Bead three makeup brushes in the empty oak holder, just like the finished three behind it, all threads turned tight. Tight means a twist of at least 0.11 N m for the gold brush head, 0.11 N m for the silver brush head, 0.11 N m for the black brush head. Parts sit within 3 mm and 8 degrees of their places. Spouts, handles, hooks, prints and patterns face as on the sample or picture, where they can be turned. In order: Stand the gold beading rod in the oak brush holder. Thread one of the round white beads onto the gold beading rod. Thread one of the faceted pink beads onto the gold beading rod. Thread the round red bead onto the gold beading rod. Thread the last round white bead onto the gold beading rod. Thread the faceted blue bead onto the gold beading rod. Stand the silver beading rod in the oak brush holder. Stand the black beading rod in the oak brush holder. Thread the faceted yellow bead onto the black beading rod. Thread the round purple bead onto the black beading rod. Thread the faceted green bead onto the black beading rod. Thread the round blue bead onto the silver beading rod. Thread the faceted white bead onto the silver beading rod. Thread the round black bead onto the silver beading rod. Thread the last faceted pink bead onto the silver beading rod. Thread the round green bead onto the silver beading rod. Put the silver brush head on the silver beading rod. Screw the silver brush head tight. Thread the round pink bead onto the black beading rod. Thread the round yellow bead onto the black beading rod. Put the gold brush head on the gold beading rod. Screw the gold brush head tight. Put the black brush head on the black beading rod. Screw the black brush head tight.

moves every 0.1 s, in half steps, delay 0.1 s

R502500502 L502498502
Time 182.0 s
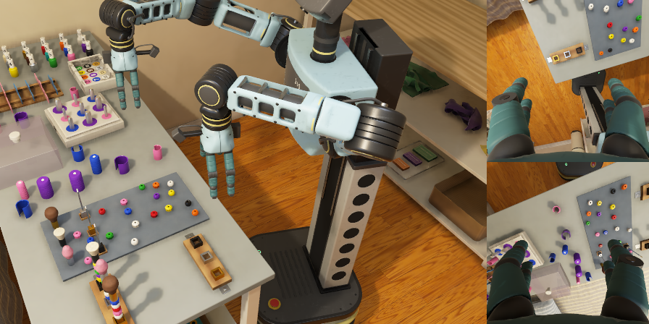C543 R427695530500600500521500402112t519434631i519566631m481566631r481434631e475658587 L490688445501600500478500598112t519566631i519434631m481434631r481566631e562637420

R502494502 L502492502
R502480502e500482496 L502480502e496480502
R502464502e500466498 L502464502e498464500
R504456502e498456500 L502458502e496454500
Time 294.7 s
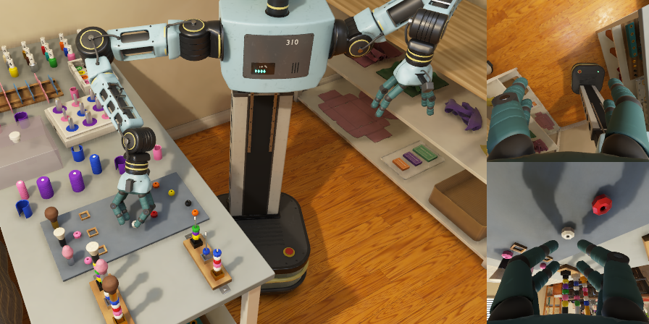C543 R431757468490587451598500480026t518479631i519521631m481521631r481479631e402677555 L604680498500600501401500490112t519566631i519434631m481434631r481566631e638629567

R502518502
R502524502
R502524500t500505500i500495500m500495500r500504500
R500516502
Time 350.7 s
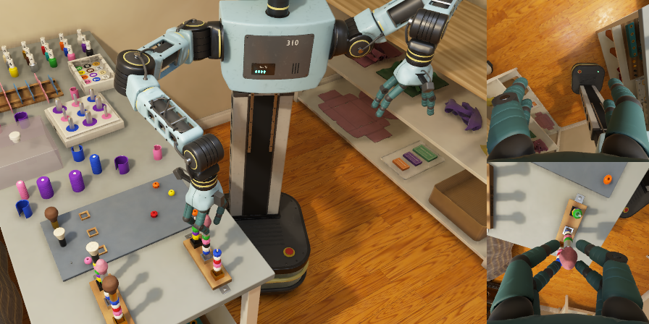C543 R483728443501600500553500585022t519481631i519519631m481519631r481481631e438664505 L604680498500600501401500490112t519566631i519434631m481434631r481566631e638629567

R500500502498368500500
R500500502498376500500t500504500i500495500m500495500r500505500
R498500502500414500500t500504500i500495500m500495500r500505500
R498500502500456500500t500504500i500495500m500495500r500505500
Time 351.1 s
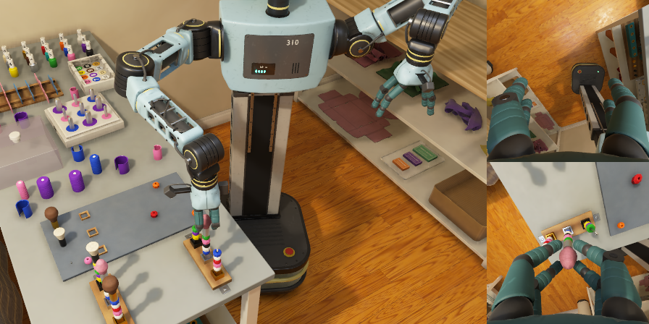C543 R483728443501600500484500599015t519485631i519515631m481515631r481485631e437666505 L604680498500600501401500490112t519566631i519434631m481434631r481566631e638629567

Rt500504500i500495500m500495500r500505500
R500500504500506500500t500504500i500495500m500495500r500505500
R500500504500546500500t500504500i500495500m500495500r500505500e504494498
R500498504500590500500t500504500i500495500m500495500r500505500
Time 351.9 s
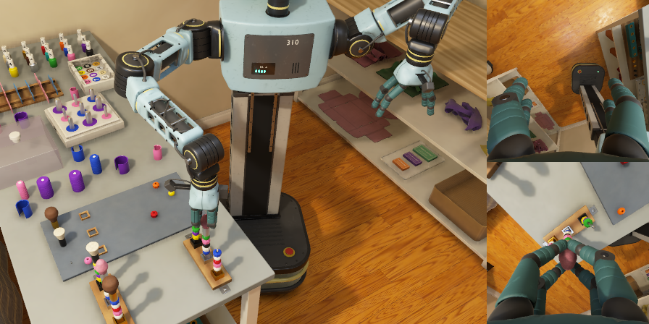C543 R483728443501600500520500598000t519493631i519506632m481507632r481494632e437665505 L604680498500600501401500490112t519566631i519434631m481434631r481566631e638629567

R500498502500634500500i500486493r500514493
R500498502500634500500
R500498502500634500500e506492498
R500498502500634500500
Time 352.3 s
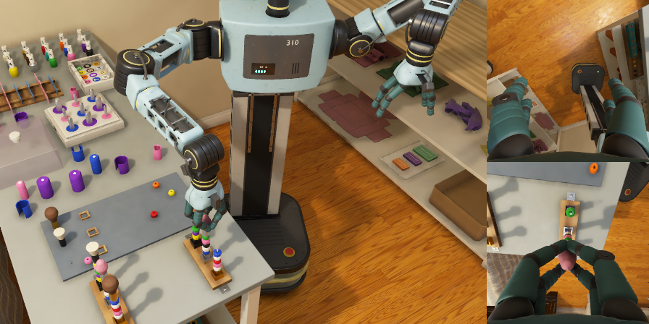C543 R483728443500600500586500551000t519494631i519505631m481506631r481494631e437664505 L604680498500600501401500490112t519566631i519434631m481434631r481566631e638629567

R498498502500634500500
R500498502500634500500e508490498
R500498504500634500500
R500498504500636500500
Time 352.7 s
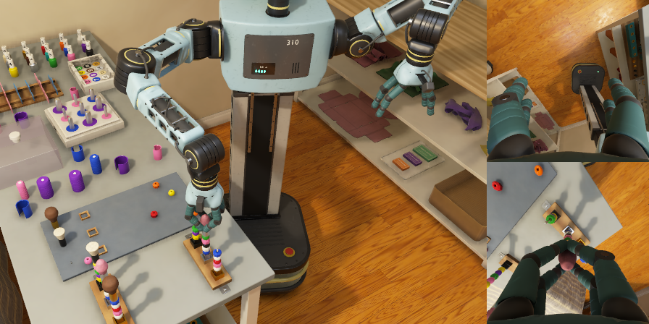C543 R483728443500600500596500471000t519494631i519505631m481506631r481494631e438663505 L604680498500600501401500490112t519566631i519434631m481434631r481566631e638629567

R498498502500636500500
R498498502500634500500e508490498
R500498502500634500500
R500498502500634500500
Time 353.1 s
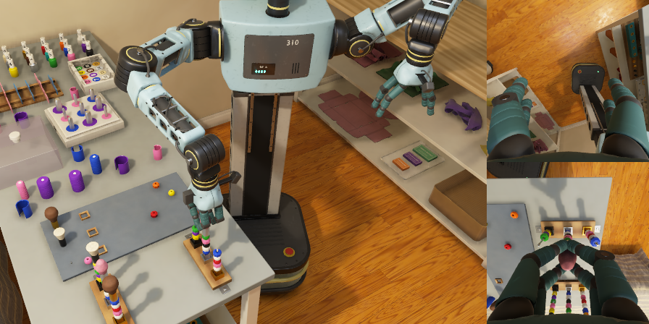C543 R483728443499600500542501409000t519494631i519505631m481506631r481494631e439661505 L604680498500600501401500490112t519566631i519434631m481434631r481566631e638629567

R500498502498634500500e506492498
R498498502498634500500
R498498504500634500500e506488500
R498498504500634500500
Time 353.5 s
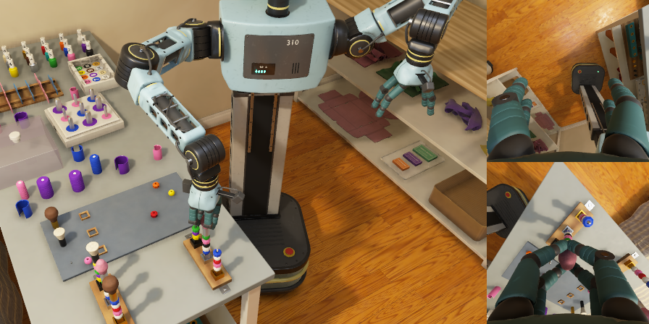C543 R483728443499600500462500408000t519494631i519505631m481506631r481494631e440659505 L604680498500600501401500490112t519566631i519434631m481434631r481566631e638629567

R500498502500634500500
R500498502498634500500e508488498
R500498502498634500500
R500498504500634500500
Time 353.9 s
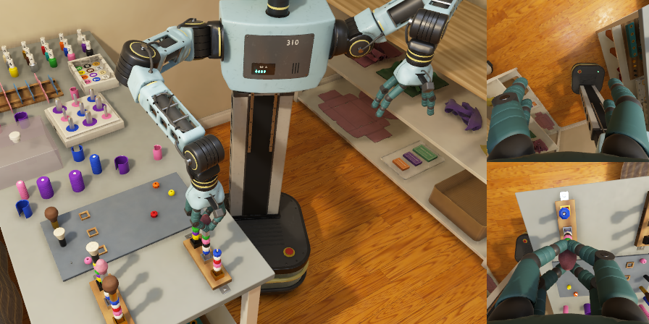C543 R483728443500600501406500466000t519494631i519505631m481506631r481494631e440658505 L604680498500600501401500490112t519566631i519434631m481434631r481566631e638629567

R500498502500634500500e508490500
R500498502500626500500i500487494m500486493
R498498502500588500500t499503498i500493496m500492495r500508496
R500498502500544500500t499494500i500505499m500504499r500496499
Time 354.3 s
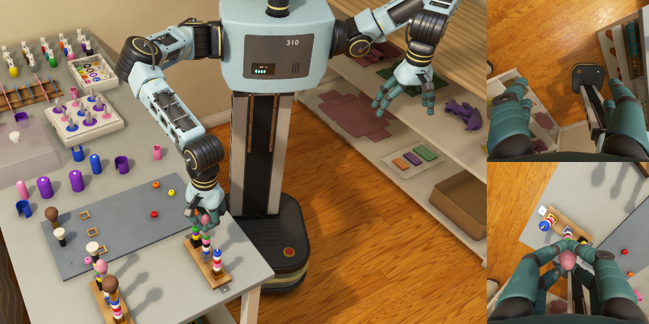C543 R483728443500600500411500546000t519494631i519505631m481506631r481494631e441655505 L604680498500600501401500490112t519566631i519434631m481434631r481566631e638629567

Rt500488500i500513500m500512500r500488500
Ri500514500m500512500r500487500
Ri500512501m500511500
hold
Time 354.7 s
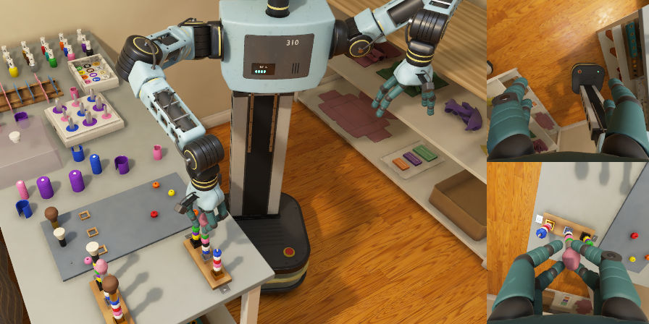C543 R483728443500600500422500563015t519484631i519515631m481514631r481486631e441655505 L604680498500600501401500490112t519566631i519434631m481434631r481566631e638629567

Rt500499500i500502500m500502500
Ri500499500
Ri500499500
hold
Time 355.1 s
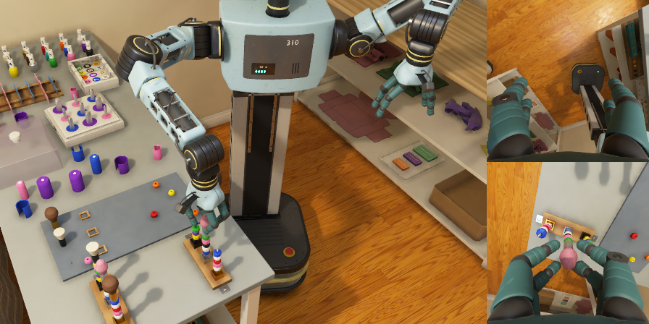C543 R483728443500600500422500562022t519481631i519520631m481520631r481481631e441655505 L604680498500600501401500490112t519566631i519434631m481434631r481566631e638629567

hold
hold
hold
hold
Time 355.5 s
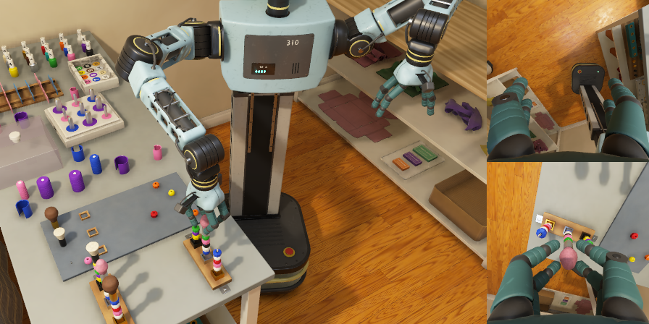C543 R483728443500600500422500562022t519481631i519519631m481519631r481481631e441655505 L604680498500600501401500490112t519566631i519434631m481434631r481566631e638629567

hold
R498498504500454500500e502502498
R498498504500408500500
R498498502500376500500
